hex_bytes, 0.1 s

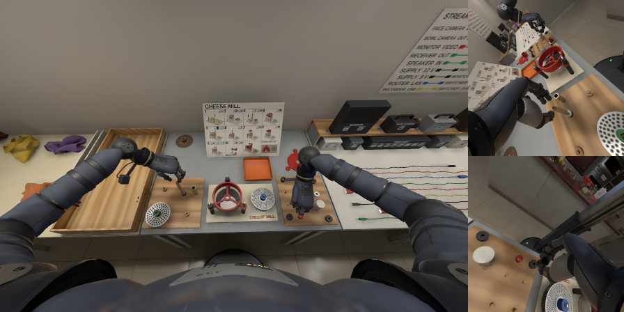R 267 653 223, 0 100 1, -8 1 -100, 11, tips 16 34 124, 24 60 125, 6 59 125, -10 40 59, -21 40 53. L -251 608 318, 0 100 0, -100 0 -4, 22, tips 15 -29 124, 23 -65 126, 6 -65 126, -10 -40 66, -22 -39 60. Base. Head 0 54. Camera 1625, 0 81 58, 100 0 0

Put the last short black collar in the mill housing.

6E381F784806802854FFF800800800800800800800800800800800800800800800800800800800800800C66800800800800800800800800800800800800800800800800800800800800
